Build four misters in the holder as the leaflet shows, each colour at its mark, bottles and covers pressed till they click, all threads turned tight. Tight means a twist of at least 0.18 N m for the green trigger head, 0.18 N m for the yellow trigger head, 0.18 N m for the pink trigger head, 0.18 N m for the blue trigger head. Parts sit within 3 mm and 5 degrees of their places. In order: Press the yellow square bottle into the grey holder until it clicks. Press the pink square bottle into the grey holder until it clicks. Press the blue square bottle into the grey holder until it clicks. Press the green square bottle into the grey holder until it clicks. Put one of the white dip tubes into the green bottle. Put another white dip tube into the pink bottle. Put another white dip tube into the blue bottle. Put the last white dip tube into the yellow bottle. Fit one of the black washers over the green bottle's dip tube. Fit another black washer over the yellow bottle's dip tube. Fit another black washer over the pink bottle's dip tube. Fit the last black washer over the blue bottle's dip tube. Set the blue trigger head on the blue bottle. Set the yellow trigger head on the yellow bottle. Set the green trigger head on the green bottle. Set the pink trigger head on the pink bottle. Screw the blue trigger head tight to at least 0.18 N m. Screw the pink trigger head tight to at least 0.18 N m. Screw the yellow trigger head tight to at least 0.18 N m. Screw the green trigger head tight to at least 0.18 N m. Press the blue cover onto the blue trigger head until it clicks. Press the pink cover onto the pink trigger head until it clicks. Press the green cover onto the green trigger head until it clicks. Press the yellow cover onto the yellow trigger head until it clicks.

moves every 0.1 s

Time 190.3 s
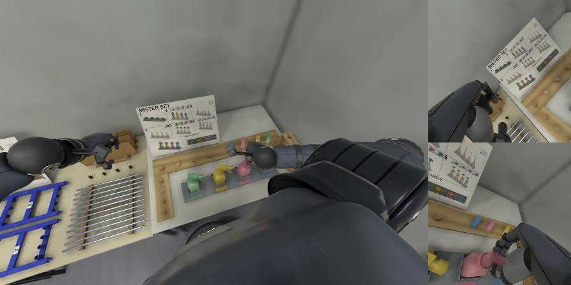C556 R541652331500600499515501599021t515526624i522561626m506562626r489543556l478542551e614583294 L417612310500600500505500400025t516480606i517426607m506456574r490460566l479461559e369558221 E469556

R500482500t500492500i501513499m500510500r501497503l501498505
R500485500t500497500i501509499r500498506l500499503
R500491500r500499504l501499505
Rt500502500l501499504
Rr500500502
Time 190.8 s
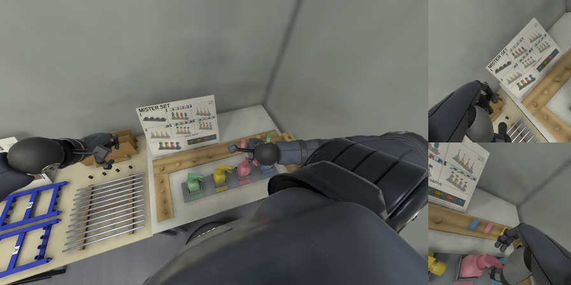C556 R541647330500600499515501599035t515522624i523571625m506571625r490540562l479539558e615579296 L417612310500600500505500400025t516480606i517426607m506456574r490460566l479461559e369558221 E469556

Rr500500502l500499502
Rt501501500r500500502l500500501
Rt515505500i501511501m500505501r500500504l500500501
Rt540526492i503533497m500526504r500501520l501499506
Rt550546477i503553486m499550499r497527550l497508530
Rt535560462i502556474m498562485r493579546l487542544
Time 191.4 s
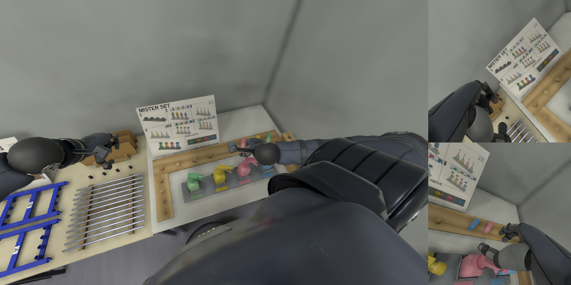C556 R541647330500600499515501599043t564555611i526616618m506610628r488551604l480541580e615579296 L417612310500600500505500400025t516480606i517426607m506456574r490460566l479461559e369558221 E469556

Rt500559457i500534480m498548479r493597514l479576523
Rt486539471i500514488m499527483r496575483l484574495
Rt491515488i500504496m500511491r500523488l494533490
Rt497500501i497492507m500499500r500503497l499508494
Rt499485510i491463523m499463517r501479512l500492505
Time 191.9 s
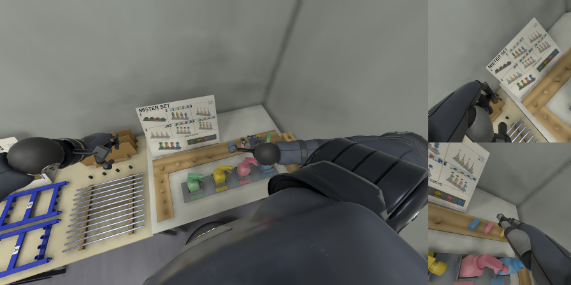C556 R541647330500600499515501599025t558600578i524634607m505644610r483636606l459615593e615579296 L417612310500600500505500400025t516480606i517426607m506456574r490460566l479461559e369558221 E469556

Rt489472513i491431526m500414505r504431509l507461511
Rt477460507i496423513m501408469r507408475l516429491
Rt469458495i499448501m502440452r506431450l516436466
Ri500478497r503474455l518470458
Rt486486496m501496489l506495475
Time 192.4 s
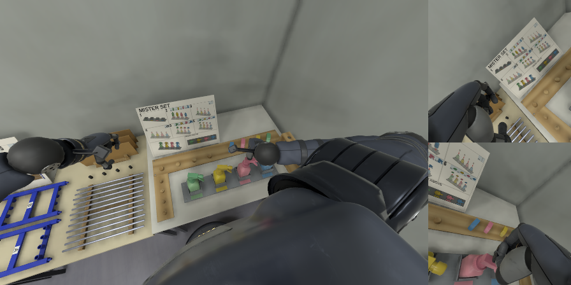C556 R541647330500600499515501599000t526548583i517554626m506544579r490540569l477539565e615579296 L417612310500600500505500400025t516480606i517426607m506456574r490460566l479461559e369558221 E469556

Rt494494498i500498500m500499494r500500494
Rt497498498m500500496l501500497e500504495
Rt498498499i500496499e500512486
Rt499499499i500497499l500500499e500520476
Rt500499499e498525469
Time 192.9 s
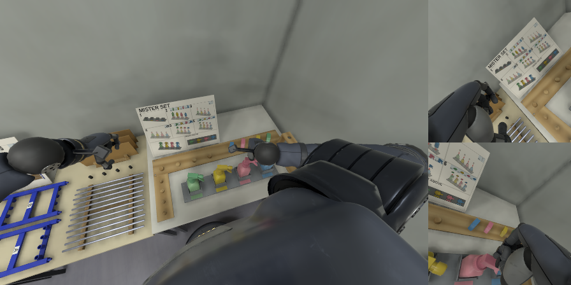C556 R541647330500600498515502599000t521545581i517549625m506544574r490540566l478539560e616583291 L417612310500600500505500400025t516480606i517426607m506456574r490460566l479461559e369558221 E469556

Re495528465
Re491529464
R500500500e488530463
Re484530463
Re481528463
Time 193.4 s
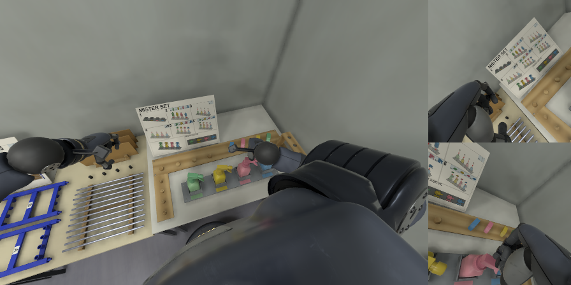C556 R541647330500600498515502599000t521544580i517548625m506544574r490540566l478539560e610599271 L417612310500600500505500400025t516480606i517426607m506456574r490460566l479461559e369558221 E469556

Re477527463
Re473526464
R500500500e470525466
Re467523468
Re464521469
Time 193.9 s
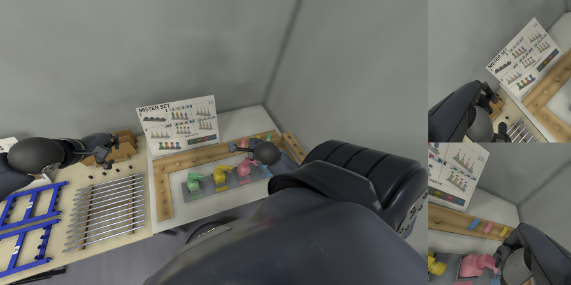C556 R541647331500600498515502599000t521544580i517548625m506544574r490540566l478539560e596613252 L417612310500600500505500400025t516480606i517426607m506456574r490460566l479461559e369558221 E469556

Re461519471
Re459517474
Re460514478
hold
hold
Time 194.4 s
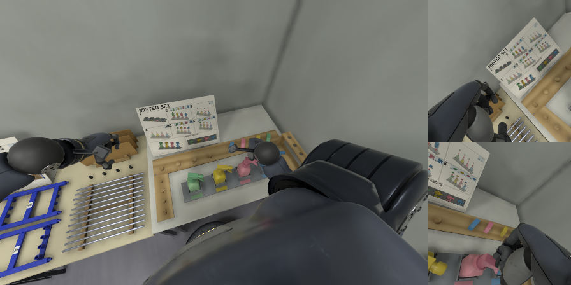C556 R541647331500600498515502599000t521544580i517548625m506544574r490540566l478539560e577621240 L417612311500600500505500400025t516480606i517426607m506456574r490460566l479461559e370558221 E469556

Re497500498
hold
hold
R508499503500497500500e519494505
R519499507500493500500e532487508
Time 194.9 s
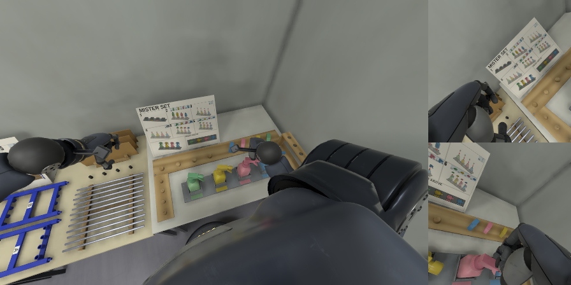C556 R544647332500600499512501599000t521544580i517548625m506544574r490540566l478539559e580620241 L417612311500600500505500400025t516480606i517426607m506456574r490460566l479461559e370558221 E469556

R532499512500490500500e540480506
R541498516501487500500
R545497517501485500500
R545496517501484500500
R544498517501484500500
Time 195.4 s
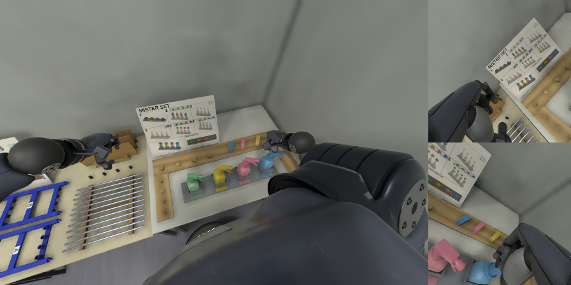C556 R565646340501600500485501599000t521544580i517548625m506544574r490540566l478539559e603605244 L417612310500600500505500400025t516480606i517426607m506456574r490460566l479461559e369558221 E469556

R540500516501486501500
R530503512500490501500
R519506508500494500500
R509505504
hold
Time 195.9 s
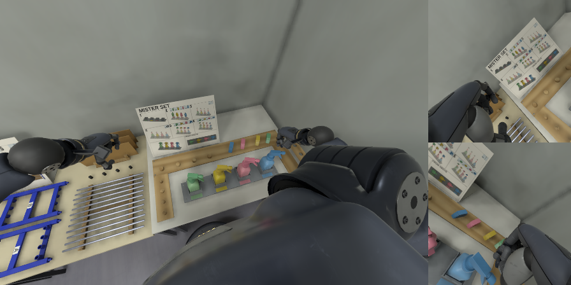C556 R577648345500600500472500596000t521544580i517548625m506544574r490540566l478539560e613593248 L417612310500600500505500400025t516480606i517426607m506456574r490460566l479461559e369558221 E469556

hold
hold
hold
hold
R500507499
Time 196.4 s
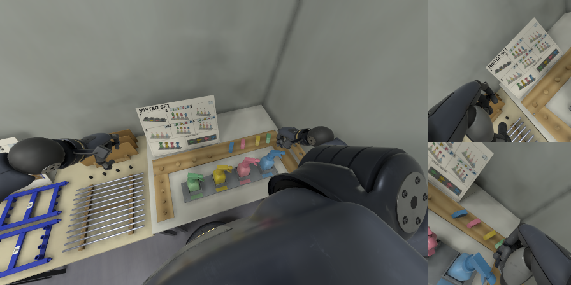C556 R577648345500600500472500596000t521544580i517548625m506544574r490540566l478539559e613593248 L417612310500600500505500400025t516480606i517426607m506456574r490460566l479461559e369558221 E469556

R500513499500499500500
R500515499
R501514498
R505509491
R510503483
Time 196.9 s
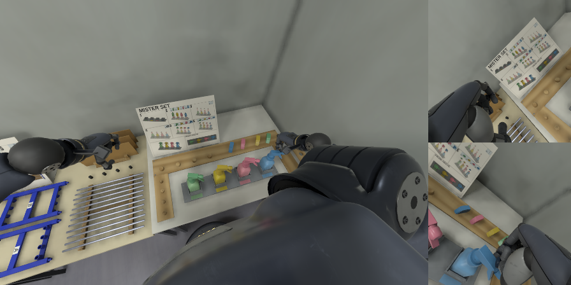C556 R579655342500600500471500596000t521544580i517549625m506544574r490540566l478539560e612594246 L417612310500600500505500400025t516480606i517426607m506456574r490460566l479461559e369558221 E469556

R506500477e493498474
R499500475e485507471
R490500478e484509476
R483501483500500500500i500498499e487507483
R477501491i500497499
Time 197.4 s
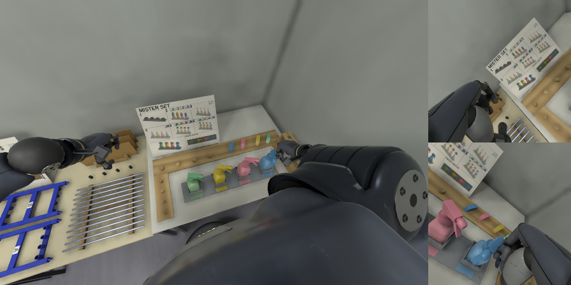C556 R575655331500600500471500596000t521544580i517548624m506544574r490540566l478539560e606596234 L417612311500600500505500400025t516480606i517426607m506456574r490460566l479461559e369558221 E469556

R476500499i500499500
R477500507
R481501515i500499500
R488501521
R495500524i500501500
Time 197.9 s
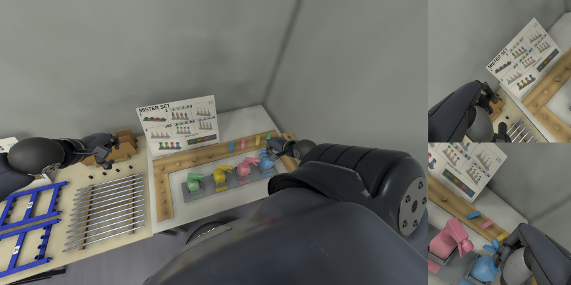C556 R565655338500600500471500596000t521544580i518545623m506544574r490540566l478539559e602604239 L417612311500600500505500400025t516480606i517426607m506456574r490460566l479461559e370558221 E469556

R504500524
R512501521i500502501
R519501515i500501501
R523500508
R525500499i499503501
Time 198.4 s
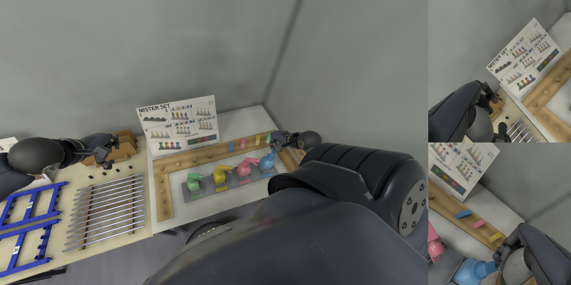C556 R574655346500600500471500596000t521544580i518546624m506544574r490540566l478539560e606603248 L417612310500600500505500400025t516480606i517426607m506456574r490460566l479461559e370558221 E469556

R523501490i499503501
R518501483
R511500478
R502500475
R494501476
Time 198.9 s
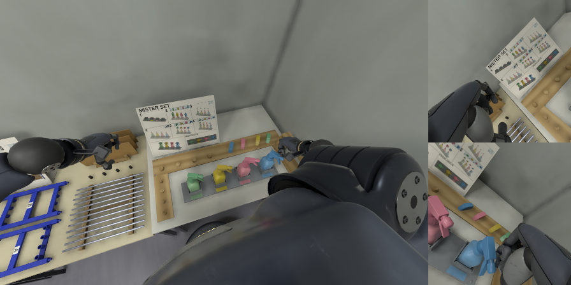C556 R579656336500600500471500596000t521544580i517550625m506544574r490540566l478539559e607597238 L417612310500600500505500400025t516480606i517426607m506456574r490460566l479461559e369558221 E469556

R486501480i500498499
R480501486i500497499
R476501495
R475500503i500499500
R479500512i500499500
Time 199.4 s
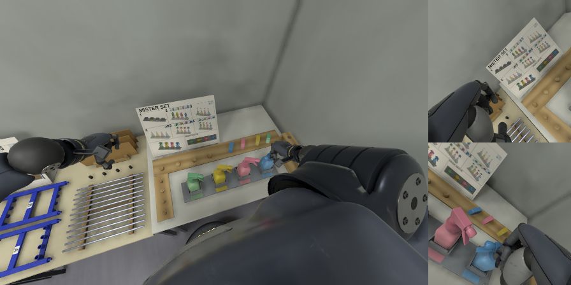C556 R568656332500600500471500596000t521544580i517547624m506544574r490540566l478539560e602601233 L417612311500600500505500400025t516480606i517426607m506456574r490460566l479461559e369558221 E469556

R484501519
R491501523i500501500
R500500524
R509500522i500502501
R516501519
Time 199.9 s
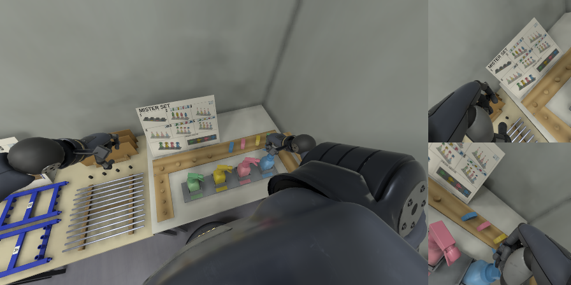C556 R568656344500600500471500596000t521544580i518546624m506544574r490540566l478539559e602606245 L417612310500600500505500400025t516480606i517426607m506456574r490460566l479461559e370558221 E469556

R521501511
R524500504i499503501
R521500498i499503500
R516500494
R512500489
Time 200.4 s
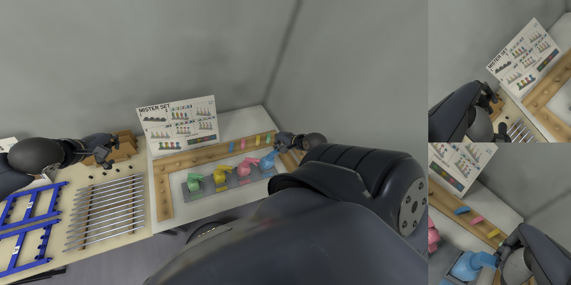C556 R578656344500600500471500596000t521544580i517550625m506544574r490540566l478539560e606602245 L417612310500600500505500400025t516480606i517426607m506456574r490460566l479461559e370558221 E469556

R510500486
R508501486
R508502488i500495498
R507502490i500494498 L503498499
R506503492i501489497
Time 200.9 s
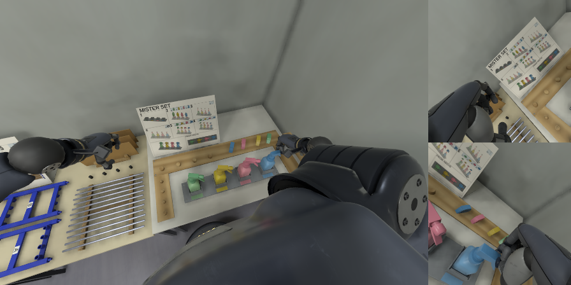C556 R580656341500600501471499596000t521544580i515559627m506544574r490540566l478539559e607599240 L417612310500600500505500400025t516480606i517426607m506456574r490460566l479461559e370558220 E469556

R506503493i502486496
Ri502484495 L502499498
Ri503483495
Ri503482494
R506503494i503481494
R504503500i503480493 L502498497
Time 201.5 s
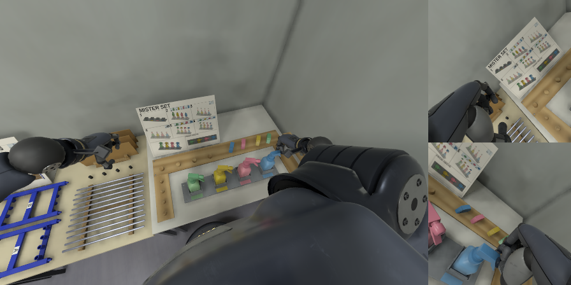C556 R580656341500600501471499596000t521544580i516557627m506544574r490540566l478539560e607599240 L417612310500600500505500400025t516480606i517426607m506456574r490460566l479461559e370558220 E469556

R501503507i503479493
R499502510i503481493
R499499510
R498491506i502489495
R493483500i499490495
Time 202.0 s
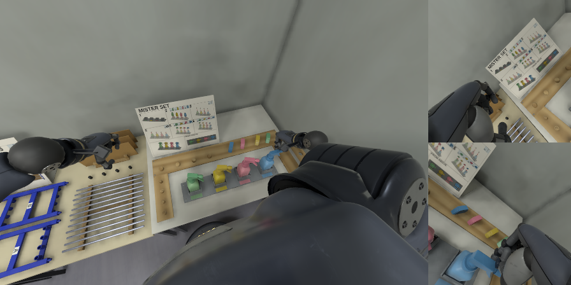C556 R578655347500600500471500596000t521543580i520541622m506544574r490540566l478539560e607601247 L417612311500600500505500400025t516480606i517426607m506456574r490460566l479461559e369558221 E469556

R478480493i499495497 L498500498
R464483487i499500500
R456488484i499503501
R454492483i499506503
R455495484i499505502
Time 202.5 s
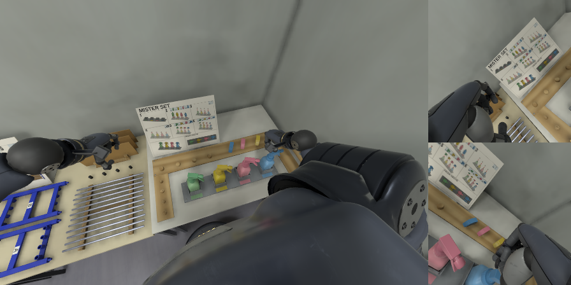C556 R560647340500600500471500596000t521543581i518543623m506544574r490540566l478539559e602606245 L416612310500600500505500400025t516480606i517426607m506456574r490460566l479461559e370558221 E469556

R460497485i499505502 L501500501
R470501489i500502501
R480505493i500501500
R490505496
hold
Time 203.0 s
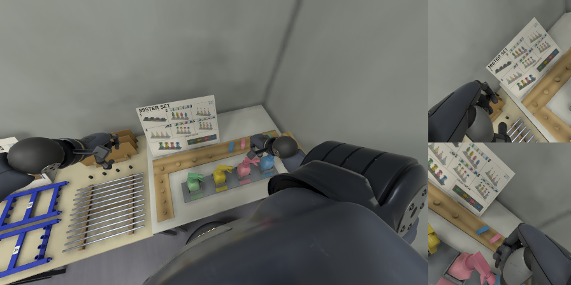C556 R545648335501600500471500596000t521544580i518547624m506544574r490540566l478539559e594612244 L417612310500600500505500400025t516480606i517426607m506456574r490460566l479461559e370558221 E469556

Ri500499500
hold
Ri500499500
Ri500501500
R500503500
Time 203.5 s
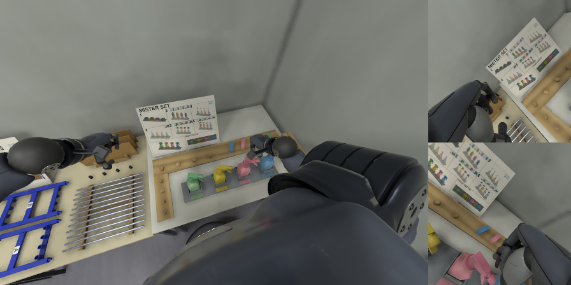C556 R545648335500600500471500596000t521544580i518546624m506544574r490540566l478539559e594612244 L417612310500600500505500400025t516480606i517426607m506456574r490460566l479461559e369558221 E469556

R501510500
R501514500
R500515500i500502501
R502511495
R508505486
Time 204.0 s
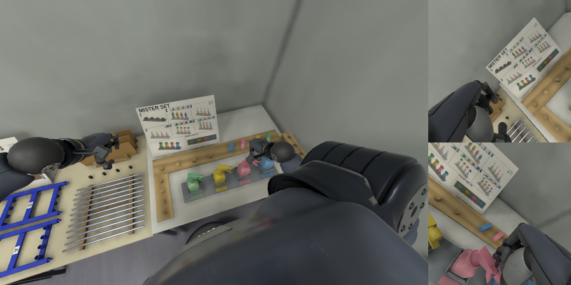C556 R546655333500600500471500596000t521544580i518547624m506544574r490540566l478539559e593612242 L417612310500600500505500400025t516480606i517426607m506456574r490460566l479461559e369558221 E469556

R508501479i499501500
R502500476
R494500477
R485500480i500501501
R479501487
